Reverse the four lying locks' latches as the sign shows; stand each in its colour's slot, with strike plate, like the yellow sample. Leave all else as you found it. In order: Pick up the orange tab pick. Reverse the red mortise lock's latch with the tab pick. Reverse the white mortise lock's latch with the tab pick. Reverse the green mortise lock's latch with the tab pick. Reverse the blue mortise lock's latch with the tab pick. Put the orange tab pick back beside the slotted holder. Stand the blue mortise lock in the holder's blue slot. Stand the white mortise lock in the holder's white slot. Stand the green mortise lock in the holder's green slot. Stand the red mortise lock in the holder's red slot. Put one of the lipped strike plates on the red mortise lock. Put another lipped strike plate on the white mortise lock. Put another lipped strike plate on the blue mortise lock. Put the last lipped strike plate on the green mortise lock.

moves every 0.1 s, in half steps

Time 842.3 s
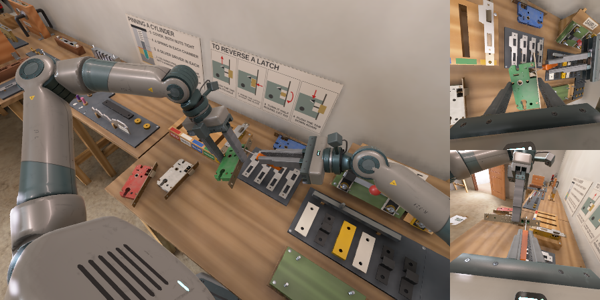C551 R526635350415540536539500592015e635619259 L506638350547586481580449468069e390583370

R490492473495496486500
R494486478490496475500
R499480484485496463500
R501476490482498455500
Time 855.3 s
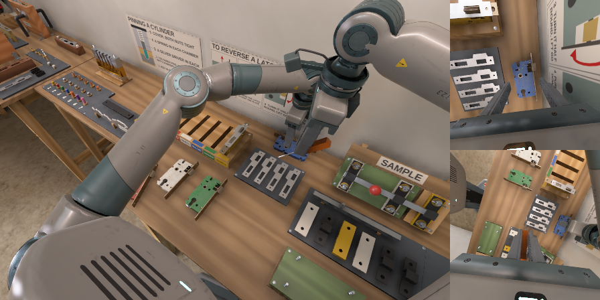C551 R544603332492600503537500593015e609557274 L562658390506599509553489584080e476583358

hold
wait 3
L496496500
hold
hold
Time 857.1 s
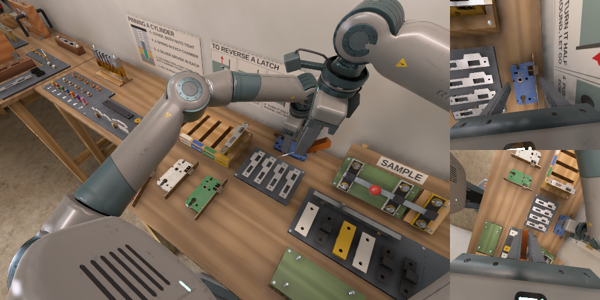C551 R544603332492600503537500593015e609557274 L562667391506599510553489584080e477589360

L498534498500500500500
L496518498
L498508498
hold
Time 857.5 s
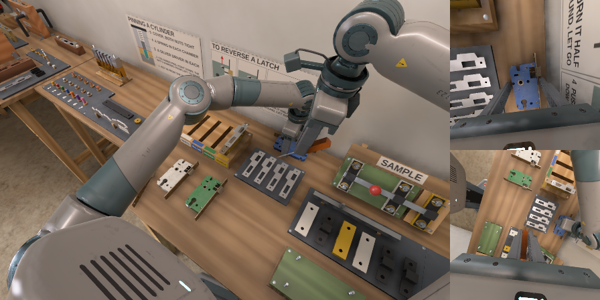C551 R544603332492600503537500593015e609557274 L562673391506599510553489584080e477591361

L498498498500500500460
L498498500500500500460
L498498498500500500460
L498498500500500500490
L498498500500500500490
L498498500500500500490
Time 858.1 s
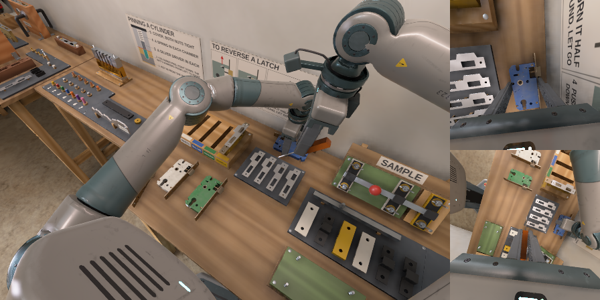C551 R544603332492600503537500593015e609557274 L562674391506599509553489584069e477592361

hold
L496498498
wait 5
L498488498
L498478498
L494454495500504498500
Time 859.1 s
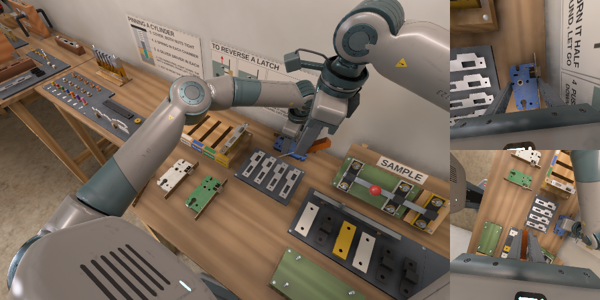C551 R544603332492600503537500593015e609557274 L562673391505599509553489584069e477591361

L485432489500510496500e478458502
L464416475497524492500
L443414461495540488500
L417424441495558482500
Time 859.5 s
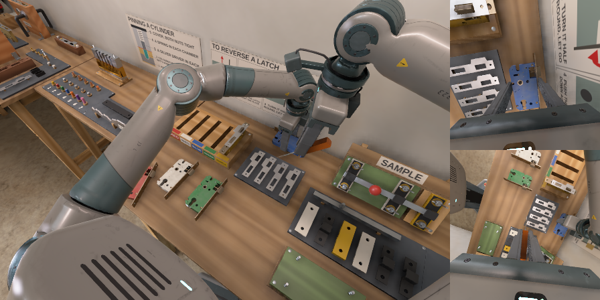C551 R544603332492600503537500593015e609557274 L558662389509599508561488578069e469583363

L395434424494572476500
L383440415498582472500
L376442408500586470500
L374442406503586468500
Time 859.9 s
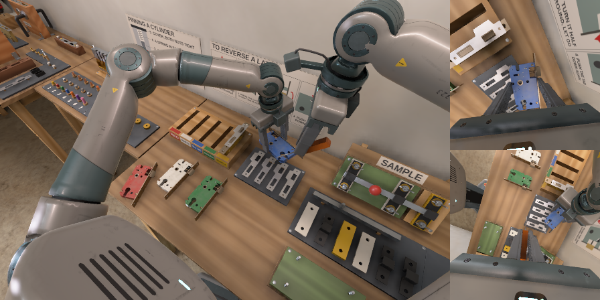C551 R544603332492600503537500593015e609557274 L542653377524597500585479548069e441576371

R496498498 L374444406505586465500
R491500507 L374444408509586461500
R482504520 L374446408513584461500
R463510543 L383450415515576461500
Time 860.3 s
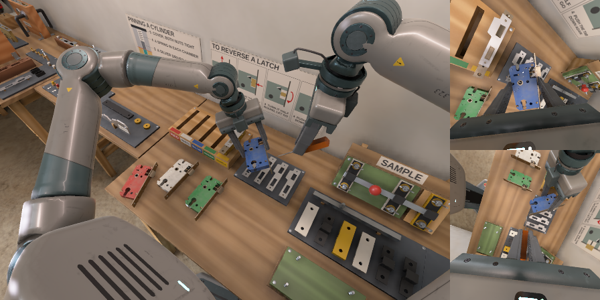C551 R543604333492600503537500593015e608557275 L522645362540591489592460504069e410581374

R445518565 L393454422515568463500
R429528584 L419464440512552471500
R419536591e429504590 L442474459508536479500
R422546579e434510582 L468484475
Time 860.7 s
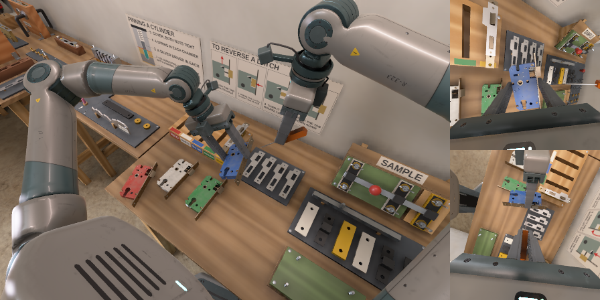C551 R533607345492600503537501593015e600557287 L508639352551584481580446473069e389588372

R431552562e445514569 L487492487502510494500e482506495
R443556539502498502500e462520553 Le494500498
R454554524
R467544511
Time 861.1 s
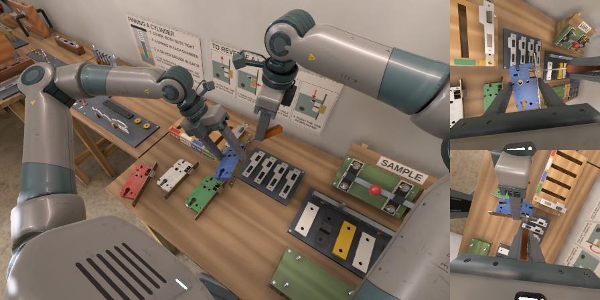C551 R523616354492600503536500593015e592559296 L506638351552583479577444469069e387588371

R476532504
hold
hold
R498500498
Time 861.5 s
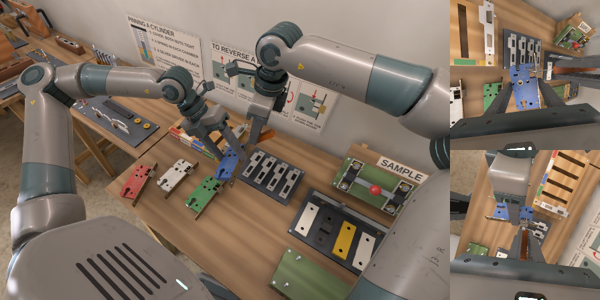C551 R520620355491600503536500593015e591561298 L506638351552583479577444469069e387588371

hold
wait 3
L502496496
hold
hold
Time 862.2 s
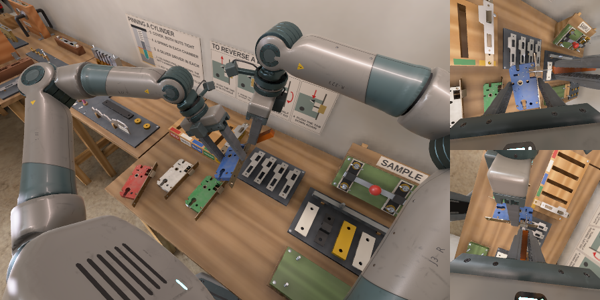C551 R520620355491600503536500593015e591561298 L506638351552583479577444470069e387588371

L502496496
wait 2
R506502498500502500500
R508506497500504502500
R510506497
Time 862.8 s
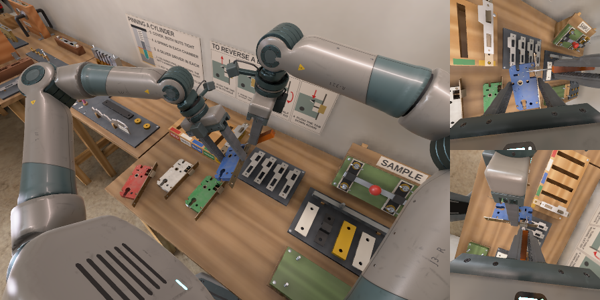C551 R521621355491600503537500593015e591561298 L506638351552583479577444469069e387588371

R508506497
R506502502500502500500
R504502504
R505500508
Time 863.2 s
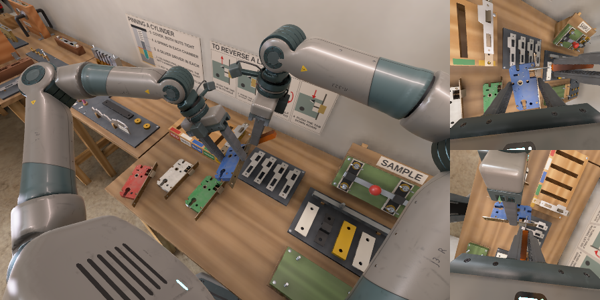C551 R522622356490599503538501592015e592562298 L506638351552583479577444470069e387588371

R505500508
R507498509
R507498511
R507498513
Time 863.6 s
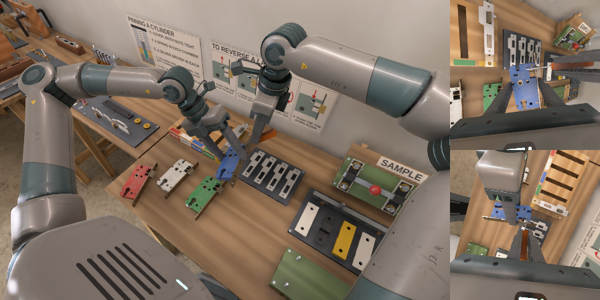C551 R522622357490599501537503593015e592563299 L507638351552583480577444470069e387588371

R507500513
R507500513
R509500513
hold
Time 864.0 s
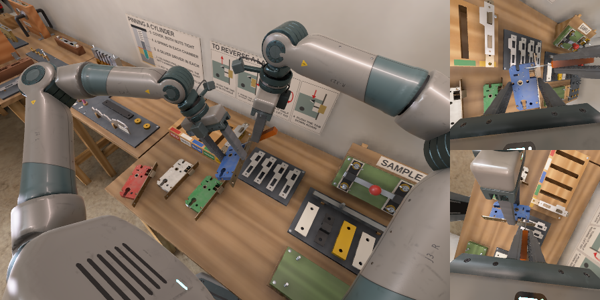C551 R523622358489599500537504593015e592563300 L507638352552583480577444470069e387588371

R507498507
R502498498
R497498490
R495496484
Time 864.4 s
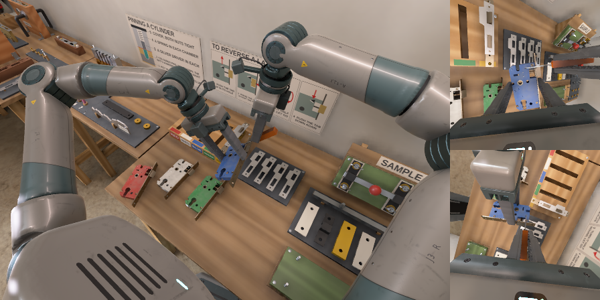C551 R522622358490599501537502593015e592563300 L506638351552583480577444470069e387588371

R495494482
R499490484504502500500
R503484486502500502500
R515478485502500506500
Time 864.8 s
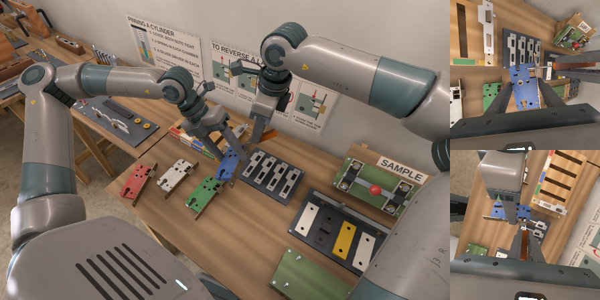C551 R522620356490599504538500592015e592562298 L506638351552583479577444469069e387588371

R525474482505500512500
R533478481508500519500
R537486481510500527500
R539498481513500533500e589550438
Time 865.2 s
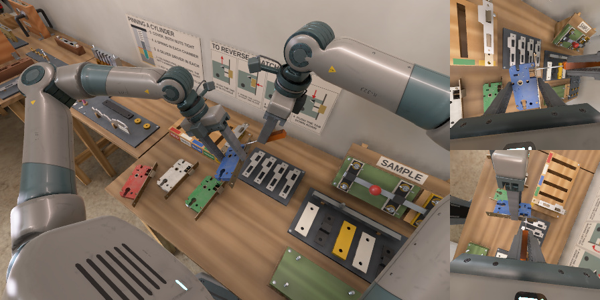C551 R527617353480598508538500592015e601564292 L506638351552583479577444469069e387588371

R539506481515500537500
R535514483517500541500
R531518483518500543500
R527524486518500543500
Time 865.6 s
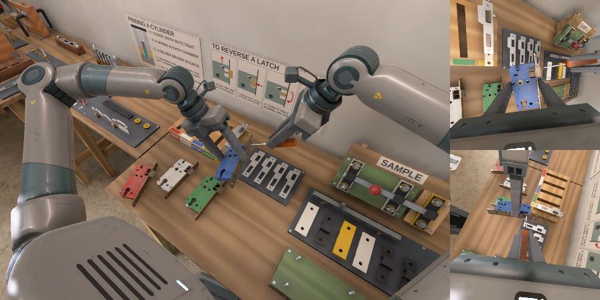C551 R532620351459590517538500592015e616575281 L506638351552583479577444469069e387588371

R521530488518500543500
R517536491518500543500
R513538491515500541500
R511532493515500535500
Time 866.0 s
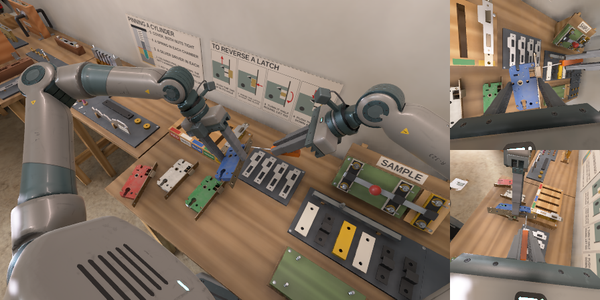C551 R535625350442578524538500592015e627591270 L507638351552583479577444469069e387588371

R507526493510502527500
R504514496507500517500
hold
R498500498502500504500
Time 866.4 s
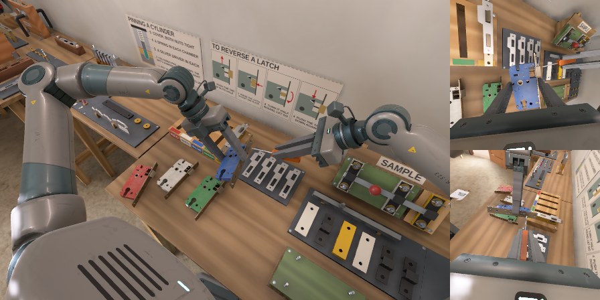C551 R536628349433569527538501592015e631599265 L507638351552583479577444469069e387588371

hold
R498498498
hold
R498500498
R494504500502500506500
